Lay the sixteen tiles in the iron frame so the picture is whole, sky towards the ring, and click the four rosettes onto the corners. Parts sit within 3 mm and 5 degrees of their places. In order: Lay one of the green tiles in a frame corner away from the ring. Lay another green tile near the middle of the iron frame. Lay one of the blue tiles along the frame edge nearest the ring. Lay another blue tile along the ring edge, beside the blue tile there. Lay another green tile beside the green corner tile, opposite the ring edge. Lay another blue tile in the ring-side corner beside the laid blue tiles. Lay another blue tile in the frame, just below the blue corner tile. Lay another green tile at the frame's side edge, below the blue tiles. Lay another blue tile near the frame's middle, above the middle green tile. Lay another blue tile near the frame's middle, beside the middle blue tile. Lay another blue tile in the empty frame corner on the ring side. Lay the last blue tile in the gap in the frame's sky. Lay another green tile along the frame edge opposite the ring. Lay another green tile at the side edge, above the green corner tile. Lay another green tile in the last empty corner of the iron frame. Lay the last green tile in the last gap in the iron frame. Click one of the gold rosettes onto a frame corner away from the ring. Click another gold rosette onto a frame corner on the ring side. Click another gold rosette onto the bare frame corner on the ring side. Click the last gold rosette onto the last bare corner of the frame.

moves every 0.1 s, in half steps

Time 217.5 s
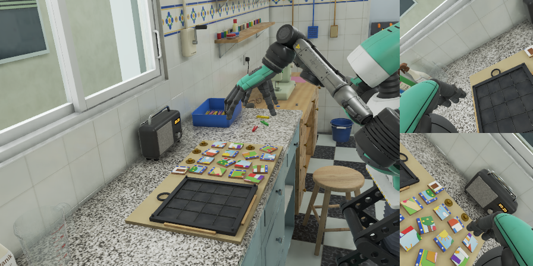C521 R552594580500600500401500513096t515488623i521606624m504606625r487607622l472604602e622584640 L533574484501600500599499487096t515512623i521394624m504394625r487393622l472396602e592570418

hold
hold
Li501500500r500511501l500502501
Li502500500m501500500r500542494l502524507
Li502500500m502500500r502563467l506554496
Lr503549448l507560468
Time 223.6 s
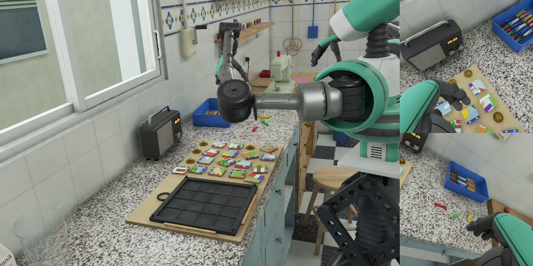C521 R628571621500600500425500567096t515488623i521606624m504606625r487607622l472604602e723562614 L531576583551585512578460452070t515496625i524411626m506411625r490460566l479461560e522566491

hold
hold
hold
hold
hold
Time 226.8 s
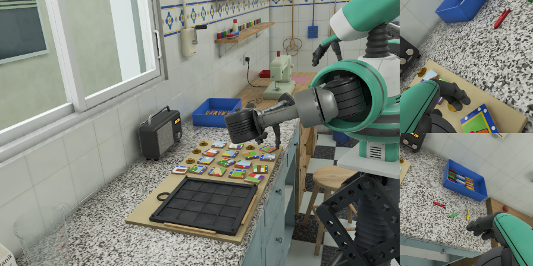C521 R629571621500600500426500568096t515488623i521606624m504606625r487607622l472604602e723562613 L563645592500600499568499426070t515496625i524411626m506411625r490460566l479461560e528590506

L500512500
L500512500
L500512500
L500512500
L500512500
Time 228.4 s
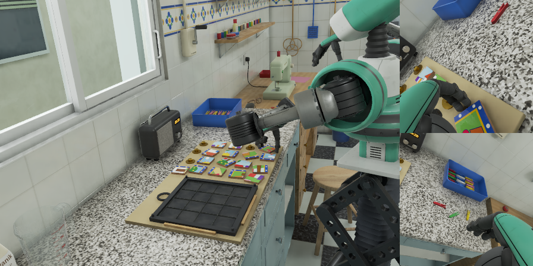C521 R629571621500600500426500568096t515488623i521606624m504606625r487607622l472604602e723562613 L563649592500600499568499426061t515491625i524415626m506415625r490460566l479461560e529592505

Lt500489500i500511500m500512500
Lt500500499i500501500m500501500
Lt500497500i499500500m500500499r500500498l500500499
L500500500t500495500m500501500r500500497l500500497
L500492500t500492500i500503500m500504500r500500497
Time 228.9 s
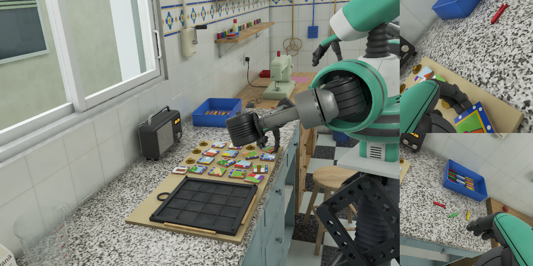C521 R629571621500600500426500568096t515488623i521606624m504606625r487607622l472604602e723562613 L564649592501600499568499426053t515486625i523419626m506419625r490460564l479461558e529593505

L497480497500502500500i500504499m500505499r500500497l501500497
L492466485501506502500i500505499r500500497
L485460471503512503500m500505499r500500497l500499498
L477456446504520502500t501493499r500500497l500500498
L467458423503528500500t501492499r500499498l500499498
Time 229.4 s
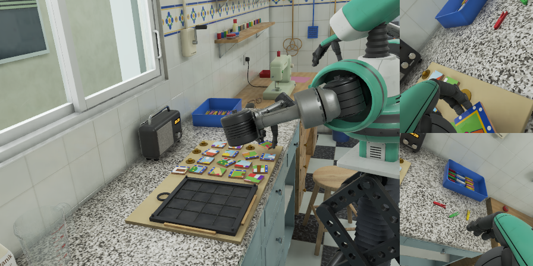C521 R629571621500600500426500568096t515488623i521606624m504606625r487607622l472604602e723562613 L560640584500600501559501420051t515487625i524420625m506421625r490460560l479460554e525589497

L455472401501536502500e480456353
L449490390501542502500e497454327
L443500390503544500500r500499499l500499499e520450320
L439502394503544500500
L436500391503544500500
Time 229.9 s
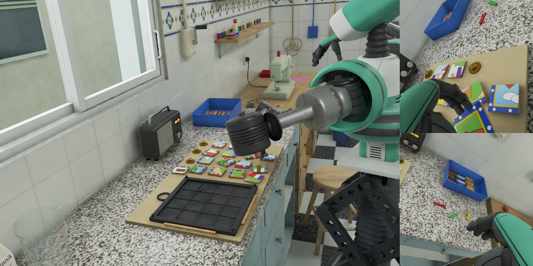C521 R629571621500600500426500568096t515488623i521606624m504606625r487607622l472604602e724562613 L546638558500600504526504403051t515487624i524420625m506421625r490459558l478458552e527577455

L439500386503544500500i500503500r499499499
L451498386503542500500
L465500390503538500500
L467502393502538499500
L461502398502538499500
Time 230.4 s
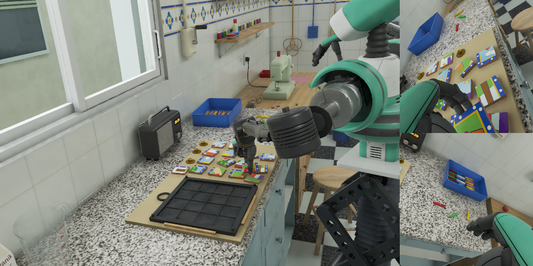C521 R629571621500600500426500568096t515488623i521606624m504606625r487607622l472604602e724562613 L535638529501600507491507401051t515487624i524420625m506420625r490458558l478458552e547567426

L458504404503538497500e551494464
L459518408503536497500
L461528417503532497500
L471528437502526499500
L483518459499518498500
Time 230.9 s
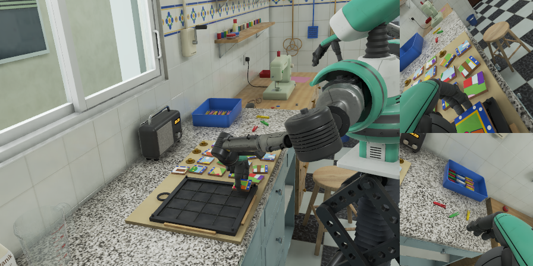C521 R629571621500600500426500568096t515488623i521606624m504606625r487607622l472604602e723562613 L526643510504599510465511407051t515487624i524420625m506420625r490458557l478458552e556566420

L491508481
L498502494
hold
hold
L500500503
L498500504
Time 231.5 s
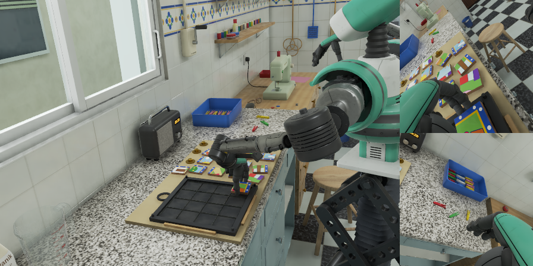C521 R629571621500600500426500568096t515488623i521606624m504606625r487607622l472604602e723562613 L525643508505600509463510407051t515487624i524420625m506420625r490458558l478458552e555566420

L497500505501502502500
L498498507
L498498507
hold
hold
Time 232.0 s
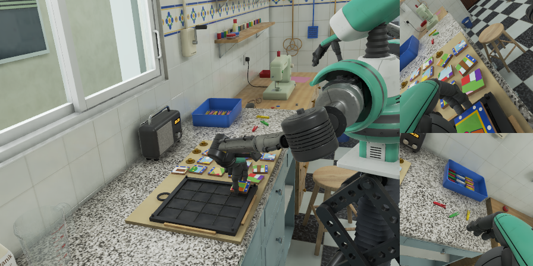C521 R629571621500600500426500568096t515488623i521606624m504606625r487607622l472604602e723562613 L525643510504599509462510408051t515487624i524420625m506420625r490458558l478458552e554566421

Lt499493499
hold
hold
L500504500
L500510500498502501500
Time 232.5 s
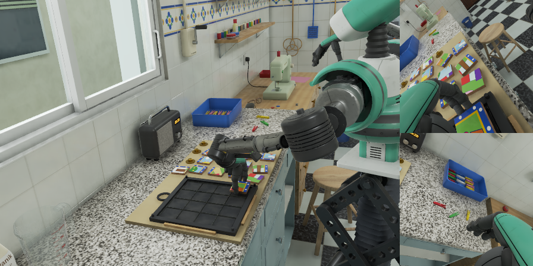C521 R629571621500600500426500568096t515488623i521606624m504606625r487607622l472604602e723562613 L525644510504599509462510408051t514487624i524420625m506420625r490458557l478458552e554566421

L500512500
L499512498
L499508498
L500504500
Lt501492500
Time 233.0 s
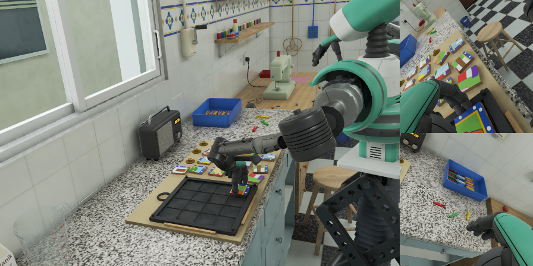C521 R629571621500600500426500568096t515488623i521606624m504606625r487607622l472604602e723562613 L525646509504600508462509408051t514487624i524420625m506420625r490458557l478458552e553567422

Lt501494500i500502500m500503500
L500500500t500498500i500501500m500501500
Lt500501500i500499500m500499500
Lt500501500i500499500m500499500
Lt500502500i500498500m500498500
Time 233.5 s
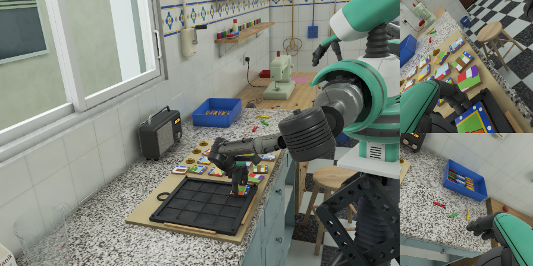C521 R629571621500600500426500568096t515488623i521606624m504606625r487607622l472604602e723562613 L525646510504600508462509408054t515488624i524419625m507419625r490458557l478458552e553567422

Lt500503500i500497500m500498500
Lt500504500i500495500m500496500r500501502l500501502
Lm500496500r501503503l500502505
Lr500501506
Ll500500503
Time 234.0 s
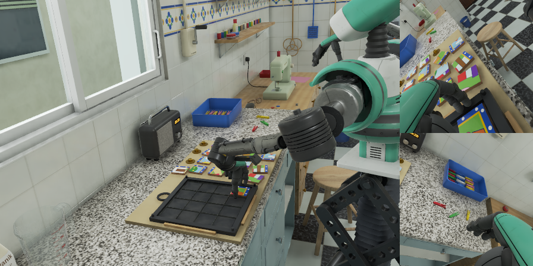C521 R629571621500600500426500568096t515488623i521606624m504606625r487607622l472604602e723562613 L525646510504600508462509408063t515492624i524414625m507414625r490460562l478460557e553567422

L500498500r500499503l501500502
L500490500r500500502
L503480503r500500502
L509468513496502501500l500501501
L518462527493504501500r500500501
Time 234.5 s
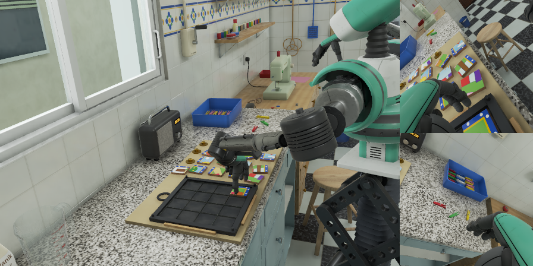C521 R629571621500600500426500568096t515488623i521606624m504606625r487607622l472604602e723562613 L525643510504600508461508408063t515492624i524414625m507414625r490460565l479461559e554566421

L535466546491510502500
L548480564493514504500
L556504573491518505500
L555522572493516504500
L543524555496512501500
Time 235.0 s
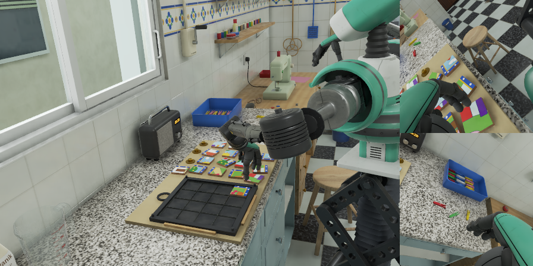C521 R629571621500600500426500568096t515488623i521606624m504606625r487607622l472604602e723562613 L538641527501600499449500414063t515492624i524414625m507414625r490460566l478461559e544568429

L529518536498508501500
L515510517
hold
hold
L500498500502502499500
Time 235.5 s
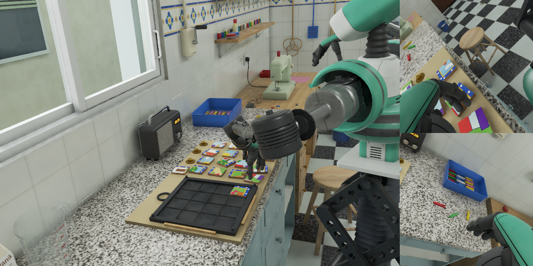C521 R629571621500600500426500568096t515488623i521606624m504606625r487607622l472604602e723562613 L541643530500600499447499415063t515492624i524414625m507414625r490460566l478461559e540570434

hold
L498500501500500500500
hold
hold
L502510499
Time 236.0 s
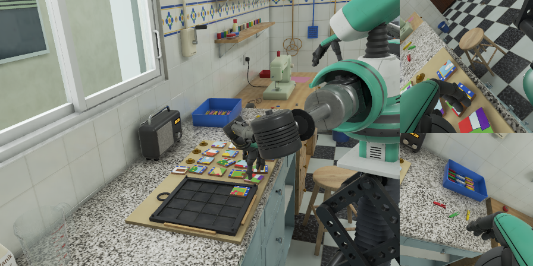C521 R629571621500600500426500568096t515488623i521606624m504606625r487607622l472604602e723562613 L541643530501600499447499415063t515492624i524414625m507414625r490460566l478461559e540570434

L500520497
L499526498
L500524500
L500518500
L500512500
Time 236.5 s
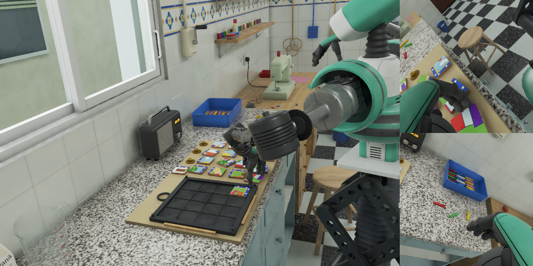C521 R629571621500600500426500568096t515488623i521606624m504606625r487607622l472604602e723562613 L541648530501600499447499415063t515492624i524414625m507414625r490460566l478461559e539571435

hold
Lt500498500i500503500m500503500
L501502502t500495500i500505500m500505500
L504502505t500493500i500508500m500508500
L503502503500500500500t500491500i500505500m500510500
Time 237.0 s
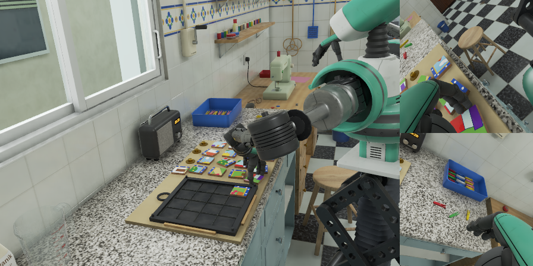C521 R629571621500600500426500568096t515488623i521606624m504606625r487607622l472604602e723562613 L541649531501600499447500415053t515487625i524420625m507419625r490460566l478461559e538571435

Lt500501500i500505500m500505500
Lt501500500i499501500m499500500
Lt501495500i499503500m500502500r500500499l501500499
Lt501491499m500503499r500500497l501499497
L499500498
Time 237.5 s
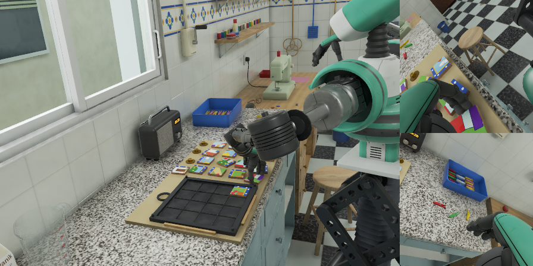C521 R629571621500600500426500568096t515488623i521606624m504606625r487607622l472604602e723562613 L541649531501600500447500415052t515487625i524420626m506420625r490460565l479461558e538571435

L499492498i500504499m500504499r500500497l501500497
L499480498500498500500i500505500r500500497l500500498
L492468494500490500500t500493500l500500498
L483460483500478500500m500504500r500500497l500499498
L471454467500462500500
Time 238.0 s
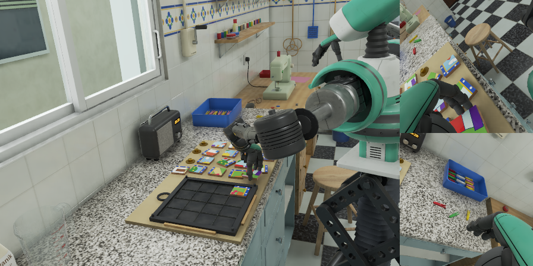C521 R629571621500600500426500568096t515488623i521606624m504606625r487607622l472604602e723562613 L539642529501600499456500410051t515487625i524421626m507420625r490460560l479460554e541569432

L459458453500448500500e562480443
L448472444500434500500t500492499r500499499l500499499e575482440
L440490438500424500500
L439500434500420500500
L436500434500420500500r500499499
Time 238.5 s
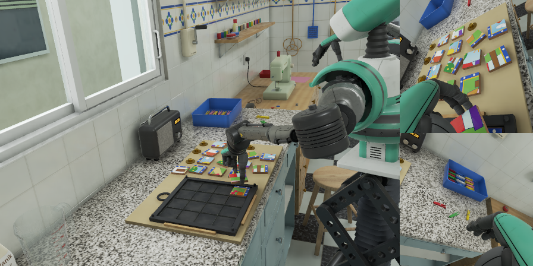C521 R629571621500600500426500568096t515488623i521606624m504606625r487607622l472604602e723562613 L526638515501600500510500401051t515487624i524421626m507420625r490459558l478459553e559564419

L438498435500420500500e554484477
L438500435500420500500e547492480
L439504434498420501500e536502487
L439510434498420501500e526506488
L442518440498426501500e510514494
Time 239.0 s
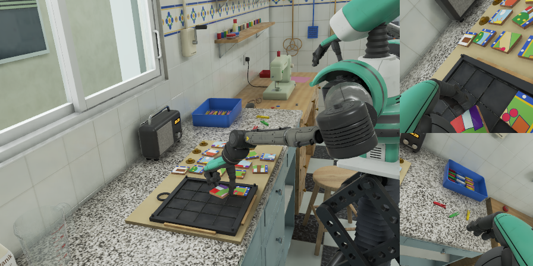C521 R629571621500600500426500568096t515488623i521606624m504606625r487607622l472604602e723562613 L509639497501600500577499436051t515487624i524421626m507420625r490458558l478459552e570562414

L448522447500436500500e499516498
L463524461500454500500e494518502
L476516476498468501500
L488508489
L495500497498494501500
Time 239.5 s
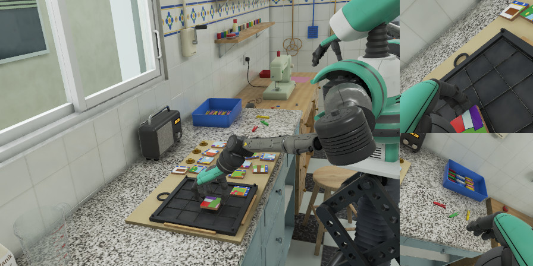C521 R629571621500600500426500568096t515488623i521606624m504606625r487607622l472604602e723562613 L502643489501600500593500463051t515487624i524421626m507420625r490458558l478459552e569565414

L500500500
hold
hold
L501506502
L501512504
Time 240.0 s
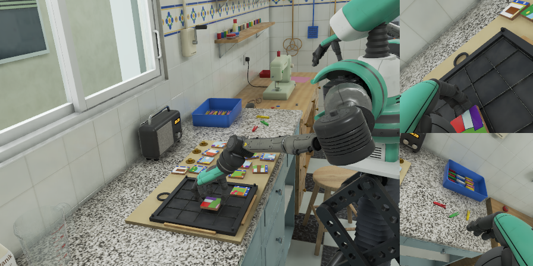C521 R629571621500600500426500568096t515488623i521606624m504606625r487607622l472604602e723562613 L502644490500600500593500463051t515487624i524421626m507420625r490458558l478459552e569565414

L500516503499500498500
L500516500
L500512500
L500506500
hold
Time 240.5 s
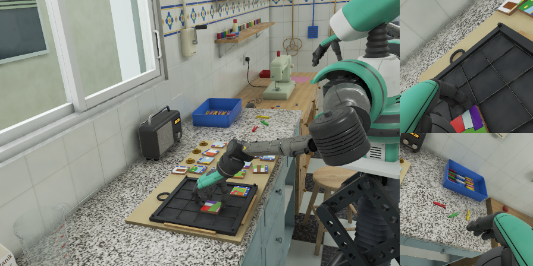C521 R629571621500600500426500568096t515488623i521606624m504606625r487607622l472604602e723562613 L502647490501600499593499463051t515487624i524421626m507420625r490458558l478459552e567566415

Lt500494499i500503499m500503499
Lt500498500i500501500m500501500
Lt500501500i500499500m500499500
Lt500501500i500498500m500498500
Lt500502500i500498500m500498500
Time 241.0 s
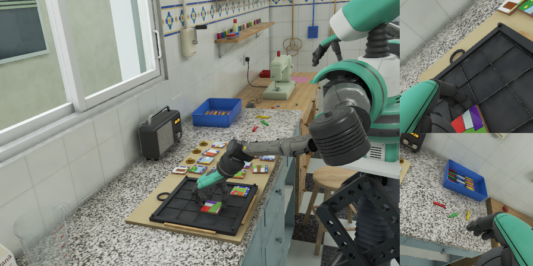C521 R629571621500600500426500568096t515488623i521606624m504606625r487607622l472604602e723562613 L502647490501600499593499463055t514488624i524419626m507419625r490458558l478459552e567566415

Lt500502500i500497500m500498500
Lt500504500i500495500m500495500r500500502l500500502
Lm500496500r500501504
Ll501502503
Lt501501500l501502503
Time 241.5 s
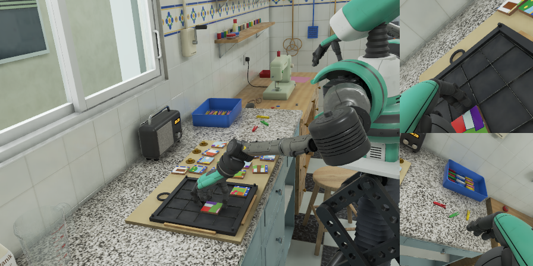C521 R629571621500600500426500568096t515488623i521606624m504606625r487607622l472604602e723562613 L502647490501600499593499463063t514492624i524414626m507414625r490459561l478459555e567566415

Lr500500502l500500503
L500490500r500500502l500500503
L503480503500502500500r500500502
L505468517500508500500r500500502
L508462536500518500500r500500502l500501501
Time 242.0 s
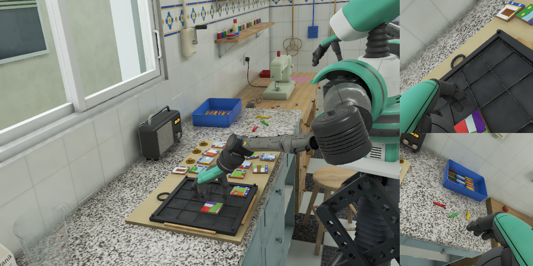C521 R629571621500600500426500568096t515488623i521606624m504606625r487607622l472604602e723562613 L502643492501600499592499460064t515492624i524414626m507414625r490459565l479461559e568565414

L514464565500530500500
L520472589500542500500
L525484614500554500500
L529496627500562500500
L531500632502564499500
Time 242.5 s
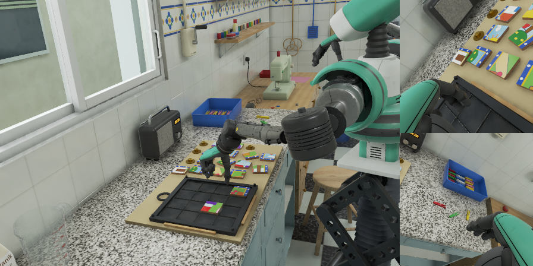C521 R629571621500600500426500568096t515488623i521606624m504606625r487607622l472604602e723562613 L508638518501600499566499425064t515492624i524414626m507414625r490459566l478461560e554566421

L533500634502564499500
L531498635502564499500
L531500635501564502500
L531500635501564502500e422514606
L533500634503564500500
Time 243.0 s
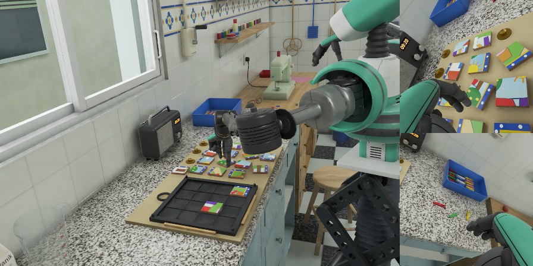C521 R629571621500600500426500568096t515488623i521606624m504606625r487607622l472604602e723562613 L517638553501600499514499401064t515492624i524414626m507414625r490459566l478461560e532571444

L530498634500564500500
L530502631500564500500
L529510621503558500500
L525522604503550500500
L518526575501538502500e496520592
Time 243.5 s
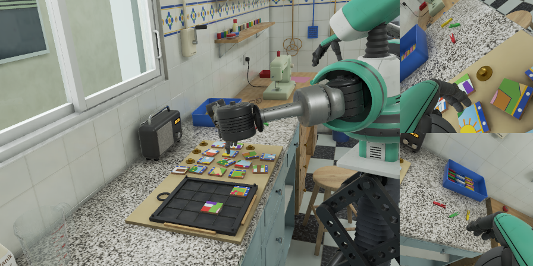C521 R629571621500600500426500568096t515488623i521606624m504606625r487607622l472604602e723562613 L523641581501600499468499405064t515492624i524414626m507414625r490459566l478461560e522577478

L512520550501526502500
L506510524
hold
hold
hold
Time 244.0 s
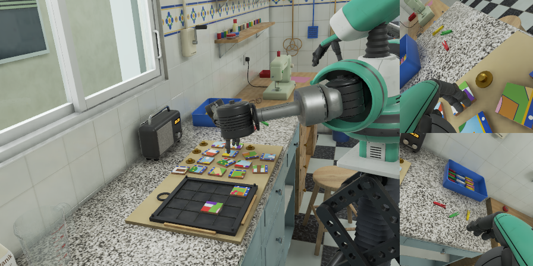C521 R629571621500600500426500568096t515488623i521606624m504606625r487607622l472604602e724562613 L525643588500600499457499410064t515492624i524414626m507414625r490459566l478461560e522578486

hold
hold
L499510498
L496522498
L496528498
L497524500502500499500
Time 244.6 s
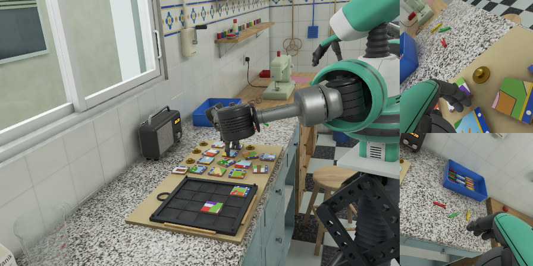C521 R629571621500600500426500568096t515488623i521606624m504606625r487607622l472604602e724562613 L524647588500600499457499410064t515492624i524414626m507414625r490459566l478461560e522580487

L500518500
L500512500
hold
Lt500497500i500502500m500503500
L500502497t500495500i500504500m500505500
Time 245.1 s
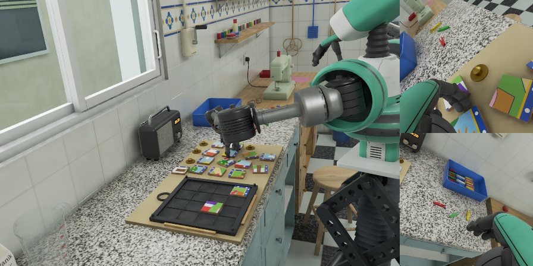C521 R629571621500600500426500568096t515488623i521606624m504606625r487607622l472604602e724562613 L524649588501600500457501410062t515492624i524415626m507415625r490459566l478461560e522581487

L499502496t500492500i500507500m500508500
Lt500494500
Lt500494500i499501500m499502500
Lt500492499i499502499m499502499r500500497l501500497
L500500500
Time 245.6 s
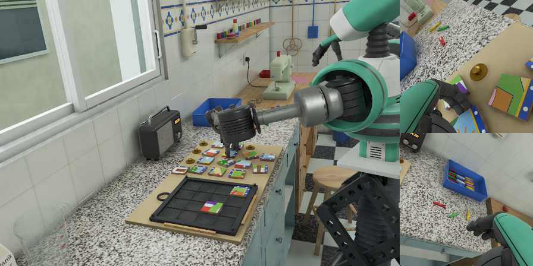C521 R629571621500600500426500568096t515488623i521606624m504606625r487607622l472604602e724562613 L524649587501600500457500410053t515488624i523420625m506420625r490459564l479461558e522581486

L500492500t501492500i500503500m500503500r500500497
L500480500i500504500m500504500r500500497l501500497
L495466491500492500500t500493500
L490458480500480500500r499500497
L478454463500462500500l500499498e495460446
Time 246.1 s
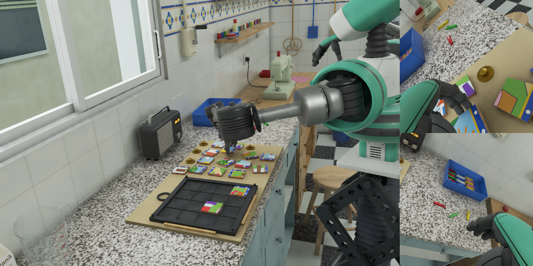C521 R629571621500600500426500568096t515488623i521606624m504606625r487607622l472604602e723562613 L523644585501600500463500407051t515487625i524420625m506420625r490460560l480461554e522579483

L471458449500446500500e500460428
L462474435500432500500r500499498e507468417
L457490426499424498500
L455500422499420498500r500499499l500499499
L455498425500418500500
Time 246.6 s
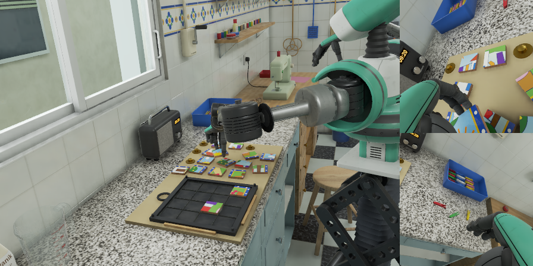C521 R629571621500600500426500568096t515488623i521606624m504606625r487607622l472604602e723562613 L512638567501600500528500404051t515487625i524420625m506420625r490459558l479460552e524572463

L455500425500418500500
L454500423499418498500
L454498423499418498500
L454500423497418500500
L454502423497418500500
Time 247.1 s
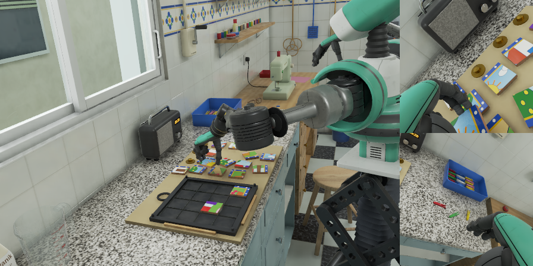C521 R629571621500600500426500568096t515488623i521606624m504606625r487607622l472604602e723562613 L501638547501600500584499446051t515487625i524420625m506420625r490459558l479459552e528572451

L454500423498418501500
L454500423498418501500e502494496
L454500423497418500500
L454500423499418498500
L455502422499418498500
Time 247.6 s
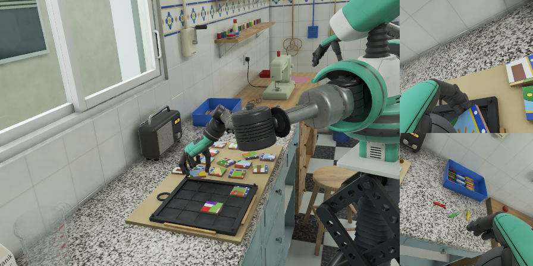C521 R629571621500600500426500568096t515488623i521606624m504606625r487607622l472604602e723562613 L489638528500600501599499515051t515487625i524420625m506420625r490459558l479459552e529571448

L455502422499418498500
L454502423497418497500
L454504423496418498500
L455510425496418498500
L460518431499426498500t499493499r500499500e490504522
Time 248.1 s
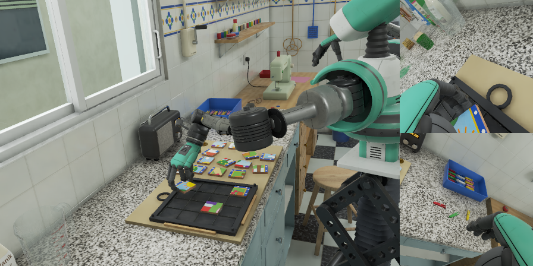C521 R629571621500600500426500568096t515488623i521606624m504606625r487607622l472604602e723562613 L478639510501600500569500572051t515487625i524420625m506420625r490459558l479459552e528573451

L467524441500436500500e490504522
L474522456498454501500e493504517
L483516472497470500500
L492506485500484500500
hold
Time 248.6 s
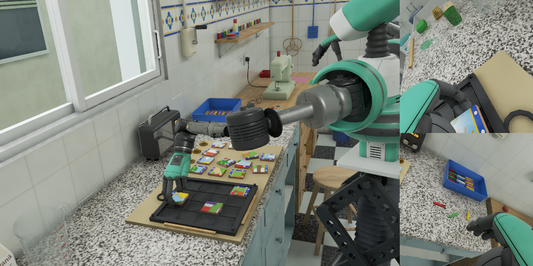C521 R629571621500600500426500568096t515488623i521606624m504606625r487607622l472604602e724562613 L472644500501600500537500593051t514487624i524420625m506420625r490458558l479459552e527573455

L500498500500500500500
hold
L500500500
L502506499500498500500
L504512499
L503514500500498500500
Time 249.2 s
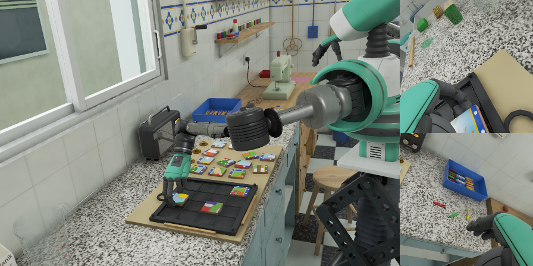C521 R629571621500600500426500568096t515488623i521606624m504606625r487607622l472604602e724562613 L472645499501600500537500593051t514487624i524420625m506420625r490458558l479459552e527574455

L500512500
L500510500
hold
L502502499t501492500
Lt501494500i500503500m500503499
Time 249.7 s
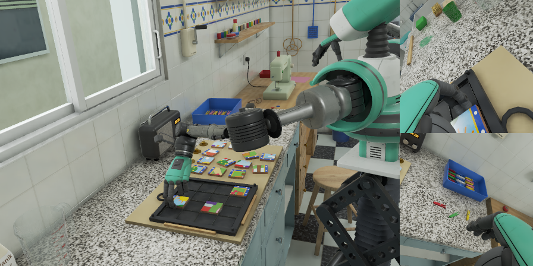C521 R629571621500600500426500568096t515488623i521606624m504606625r487607622l472604602e724562613 L473647500501600500536500593051t514487624i524420625m506420625r490458558l479459552e526575456

Lt500498500i500501500m500501500
Lt500501500i500499500m500499500
Lt500501500i500499500m500499500
Lt500502500i500498500m500498500
Lt500502500i500497500m500497500
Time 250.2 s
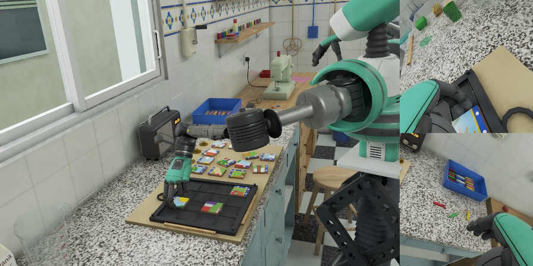C521 R629571621500600500426500568096t515488623i521606624m504606625r487607622l472604602e724562613 L473647499501600500536500593054t514488625i524419625m506419625r490458558l479459552e526575455

Lt500504500i500495500m500495500r500501502l500501502
Lr500502504l500501503
Lt501502500m500498500r500503504
Lr500502503
L500498500r500500502l500500502
